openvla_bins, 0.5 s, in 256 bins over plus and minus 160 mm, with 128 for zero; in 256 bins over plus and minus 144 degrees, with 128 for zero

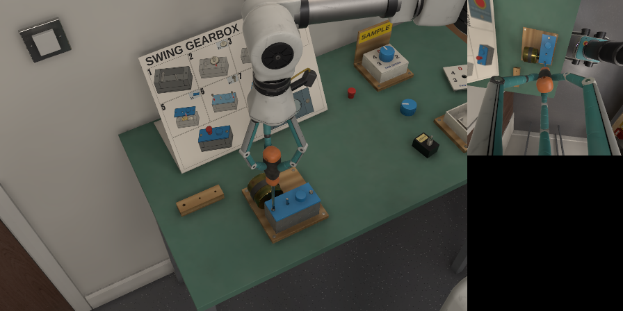R 69 13 1005, 4 62 78, 10 78 -62, 25, tips 0 -22 198, 17 11 198, -13 5 198. Base. Camera 1055, -7 -61 -79

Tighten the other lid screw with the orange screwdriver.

132 128 128 124 94 84 14 128 128 128 128 128 128 128 128 128 128 128 128
